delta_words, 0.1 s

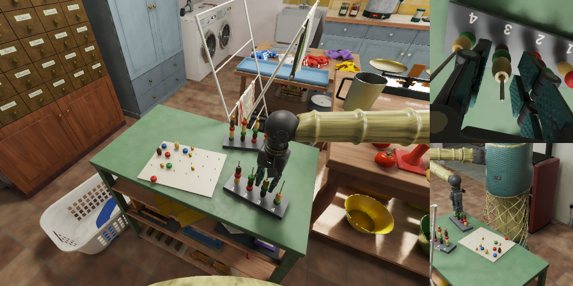R 174 565 425, 0 100 0, -84 0 54, 34. Base. Head 0 43. Camera 680, 0 68 74, 100 0 0

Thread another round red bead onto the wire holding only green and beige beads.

R up 5 B500500500
